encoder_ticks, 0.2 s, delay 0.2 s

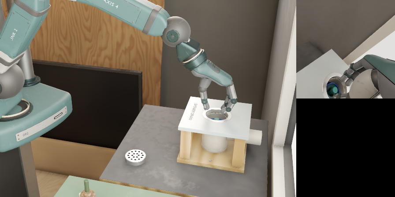R joints -21 24 91 28 0, 636 237 141, 0 0 -100, 93 36 0, 30, tips 15 25 125, 21 69 125, 4 70 126. Torso joints 485. Camera 997 -630 645, -49 74 -46, 83 55 0
1809,2318,3084,2368,2048,30,15,25,125,21,69,125,4,70,126,485

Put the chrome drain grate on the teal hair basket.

1850,2179,3250,2340,2049,74,15,2,125,21,91,125,4,92,125,485
